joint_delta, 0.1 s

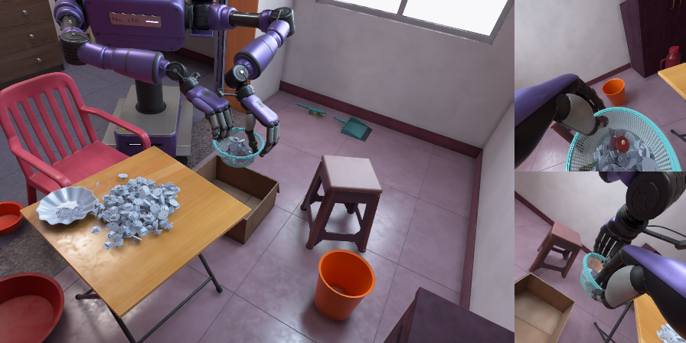R joints 106 -14 -93 65 56 -39 38, 828 451 614, 17 23 -96, 53 80 29, 3, tips 27 66 216, 37 97 219, 7 92 218, -22 95 213, -48 94 191. L joints 131 56 -123 99 52 -72 116, 953 608 610, 24 -3 -97, -52 -85 -10, 2, tips 28 -71 216, 37 -106 218, 7 -92 219, -22 -96 213, -48 -100 191. Torso joints 99. Camera 2206 370 1510, -77 15 -62, 11 99 10

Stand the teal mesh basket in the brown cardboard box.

R461484510512450470523497t500521493i499487495m500496498r501493497 L468541513536465492508498t501483493i499510497m500507497r500500500l500500500 T499
